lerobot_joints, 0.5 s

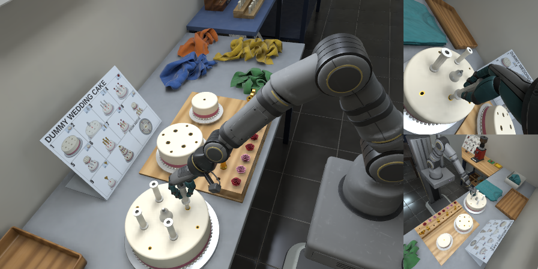R joints -14 25 4 114 16 2 -20, 514 159 173, 3 0 -100, 93 36 3, 10, tips 13 27 105, 20 49 105, 5 51 105. Torso joints 588. Base. Camera 183 552 902, 37 -60 -71, -90 -42 -11
{"j1.pos": -13.9, "j2.pos": 25.2, "j3.pos": 3.6, "j4.pos": 114.2, "j5.pos": 15.9, "j6.pos": 1.9, "j7.pos": -20.1, "grip.pos": 12, "thumb_x.pos": 12.6, "thumb_y.pos": 27.2, "thumb_z.pos": 104.6, "index_x.pos": 19.9, "index_y.pos": 49.0, "index_z.pos": 105.2, "middle_x.pos": 4.8, "middle_y.pos": 50.5, "middle_z.pos": 105.5, "t1.pos": 588.3, "forward.pos": 0.0, "left.pos": 0.0, "turn_left.pos": 0.0}

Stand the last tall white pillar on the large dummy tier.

{"j1.pos": -10.6, "j2.pos": 31.2, "j3.pos": 7.3, "j4.pos": 114.1, "j5.pos": 14.8, "j6.pos": -4.3, "j7.pos": -20.7, "grip.pos": 0, "thumb_x.pos": 13.0, "thumb_y.pos": 40.7, "thumb_z.pos": 100.4, "index_x.pos": 18.7, "index_y.pos": 42.7, "index_z.pos": 103.1, "middle_x.pos": 4.7, "middle_y.pos": 41.7, "middle_z.pos": 101.6, "t1.pos": 588.3, "forward.pos": -0.1, "left.pos": -0.1, "turn_left.pos": 0.0}
